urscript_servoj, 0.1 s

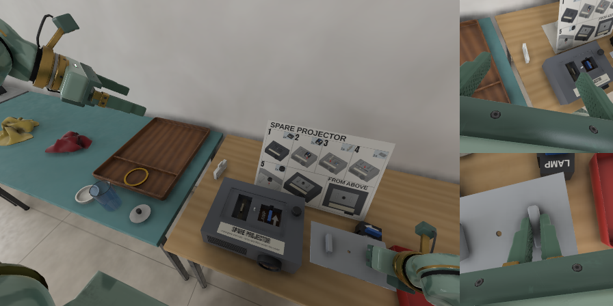R joints 42 65 -72 127 51 -79 -89, 403 -276 135, 46 1 -89, 2 -100 0, 11. L joints 7 67 33 124 123 -98 -154, 418 376 458, 63 -41 -65, -54 -84 1, 110. Torso joints 390. Base. Camera 125 27 670, 67 24 -70, 34 -94 0
servoj([0.7397, 1.1341, -1.2531, 2.2133, 0.8955, -1.3759, -1.5533]) # right
rq_move(229) # right
servoj([0.1255, 1.1769, 0.5685, 2.1640, 2.1490, -1.7188, -2.6845]) # left
rq_move(0) # left
set_torso([0.390])
set_base([0.000, 0.000, 0.0000])

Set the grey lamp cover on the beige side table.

servoj([0.6284, 1.1425, -1.2929, 2.1422, 0.7042, -1.2276, -1.5553]) # right
rq_move(255) # right
servoj([0.1265, 1.1790, 0.5662, 2.1643, 2.1477, -1.7174, -2.6834]) # left
set_base([0.000, 0.000, 0.0001])
